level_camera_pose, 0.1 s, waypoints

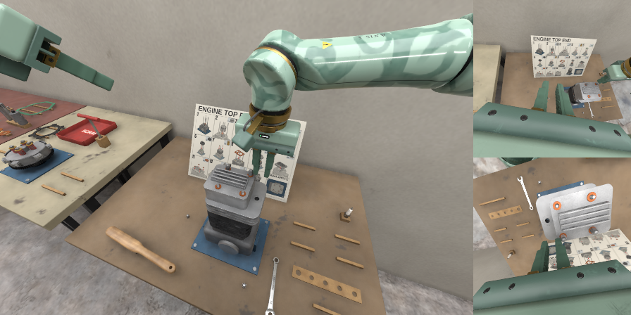R 56 282 277, 0 100 1, -94 0 34, 14. L -233 101 313, 41 71 58, 82 0 -58, 15. Base. Head 0 41. Camera 567, 0 66 75, 100 0 0
R514570319500600501406500534014 L442525328541571558582500442015 B500500500 E500500

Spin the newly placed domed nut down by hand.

R515570320500600500406500535015 L441525328540571558582500443015 E498500
